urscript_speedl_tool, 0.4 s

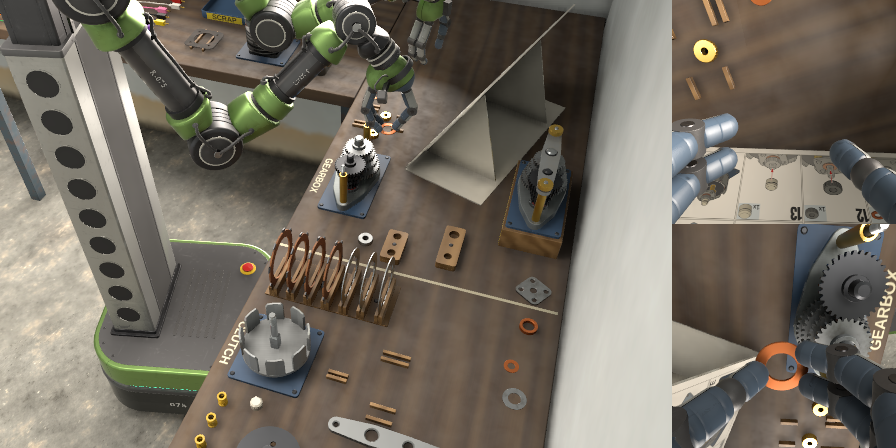R 94 870 1111, 0 100 0, -99 0 17, 17, tips 0 -18 145, 12 16 147, -12 16 147. L 206 883 1395, 0 100 0, 65 0 76, 57, tips 0 38 146, 12 -37 146, -12 -37 146. Base. Camera 1863, -1 72 69, 100 1 0

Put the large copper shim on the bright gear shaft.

speedl(in_tool([-0.036, 0.099, 0.065, -0.02, -0.01, -0.11]), a=5) # right
rq_move(250) # right
set_thumb([0.000, 0.000, 0.000]) # right
set_index([0.000, 0.000, 0.000]) # right
set_middle([0.000, 0.000, 0.000]) # right
speedl(in_tool([0.000, 0.000, 0.000, 0.00, 0.00, 0.00]), a=5) # left
rq_move(139) # left
set_thumb([0.000, 0.000, 0.000]) # left
set_index([0.000, 0.000, 0.000]) # left
set_middle([0.000, 0.000, 0.000]) # left
set_base([0.000, 0.000, 0.000])
